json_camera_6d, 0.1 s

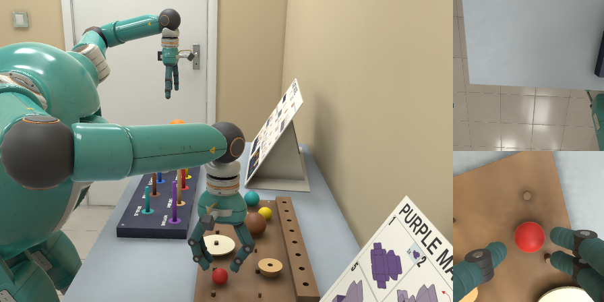R -11 208 821, -3 95 32, -96 -11 26, 36, tips 0 -27 145, 12 26 147, -12 26 146. L -193 -211 1516, -3 95 32, -1 32 -95, 126, tips 0 75 145, 12 -74 147, -12 -74 147. Base. Camera 508, 3 -95 -32
{"right": {"position": [-0.011, 0.208, 0.821], "rotation": [-0.280, 0.296, -0.913, -0.960, -0.113, 0.257], "gripper": 0.036, "thumb": [0.000, -0.027, 0.145], "index": [0.012, 0.026, 0.147], "middle": [-0.012, 0.026, 0.146]}, "left": {"position": [-0.193, -0.211, 1.516], "rotation": [1.000, 0.027, 0.001, -0.008, 0.320, -0.947], "gripper": 0.126, "thumb": [0.000, 0.075, 0.145], "index": [0.012, -0.074, 0.147], "middle": [-0.012, -0.074, 0.147]}, "base": [0.000, 0.000, 0.000]}

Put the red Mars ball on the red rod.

{"right": {"position": [-0.010, 0.229, 0.828], "rotation": [-0.286, 0.299, -0.910, -0.958, -0.108, 0.266], "gripper": 0.036, "thumb": [0.000, -0.026, 0.145], "index": [0.012, 0.027, 0.147], "middle": [-0.012, 0.026, 0.146]}, "left": {"position": [-0.193, -0.211, 1.516], "rotation": [1.000, 0.027, 0.001, -0.008, 0.320, -0.947], "gripper": 0.126, "thumb": [0.000, 0.075, 0.145], "index": [0.012, -0.074, 0.147], "middle": [-0.012, -0.074, 0.147]}, "base": [0.000, 0.000, 0.000]}
